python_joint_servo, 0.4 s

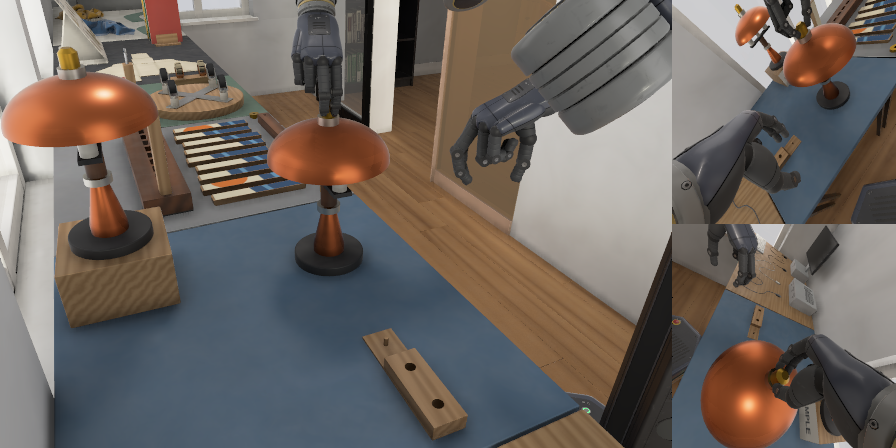R joints 5 67 -56 46 85 -85 -73, 552 26 1077, 0 -1 -100, -26 97 -1, 18, tips 14 30 124, 24 64 125, 6 63 125, -10 40 60, -21 40 55. L joints 45 66 -133 138 9 -100 115, 294 142 1033, 0 0 -100, -98 -20 -1, 55, tips 15 -12 124, 24 -82 126, 6 -82 126, -10 -40 66, -22 -39 59. Torso joints 751. Base. Camera 379 851 1348, 16 -85 -51, -98 -19 0
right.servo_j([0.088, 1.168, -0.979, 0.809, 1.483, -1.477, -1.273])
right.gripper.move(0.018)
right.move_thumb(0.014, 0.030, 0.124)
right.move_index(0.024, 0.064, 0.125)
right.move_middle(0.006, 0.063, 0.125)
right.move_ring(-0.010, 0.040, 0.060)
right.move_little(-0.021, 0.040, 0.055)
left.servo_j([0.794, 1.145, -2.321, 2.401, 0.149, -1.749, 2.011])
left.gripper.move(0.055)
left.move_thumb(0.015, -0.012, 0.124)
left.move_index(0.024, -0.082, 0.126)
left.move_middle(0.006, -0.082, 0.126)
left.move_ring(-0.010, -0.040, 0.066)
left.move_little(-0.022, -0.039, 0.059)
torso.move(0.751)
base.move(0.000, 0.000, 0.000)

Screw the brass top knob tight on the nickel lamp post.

right.servo_j([0.278, 0.999, -1.077, 1.309, 1.018, -1.197, -0.243])
right.gripper.move(0.003)
right.move_thumb(0.016, 0.038, 0.123)
right.move_index(0.023, 0.058, 0.124)
right.move_middle(0.006, 0.060, 0.124)
right.move_ring(-0.010, 0.041, 0.058)
right.move_little(-0.021, 0.040, 0.053)
left.servo_j([0.793, 1.146, -2.315, 2.403, 0.153, -1.751, 2.008])
left.gripper.move(0.056)
left.move_thumb(0.015, -0.011, 0.124)
left.move_ring(-0.010, -0.040, 0.065)
left.move_little(-0.022, -0.039, 0.060)
torso.move(0.749)
